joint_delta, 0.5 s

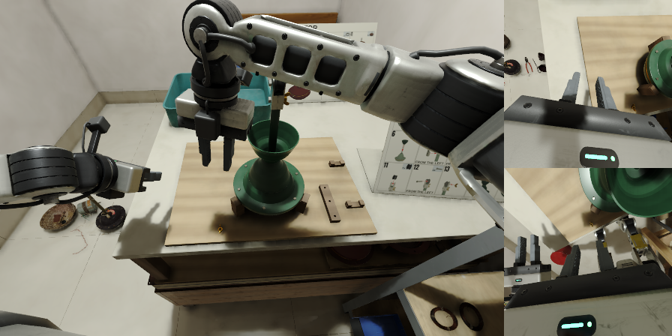R joints 87 -4 -80 79 -87 96 89, 374 115 226, -13 8 -99, -10 -99 -7, 30. L joints 43 89 -69 138 -147 49 62, 390 295 137, 64 -9 -76, -14 -99 0, 30. Torso joints 462. Base. Head 8 49. Camera 117 11 513, 65 10 -75, 15 -99 0

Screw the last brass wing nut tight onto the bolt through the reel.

R404479375551365410442500 L501500501500502500500500 B500500500 E499500
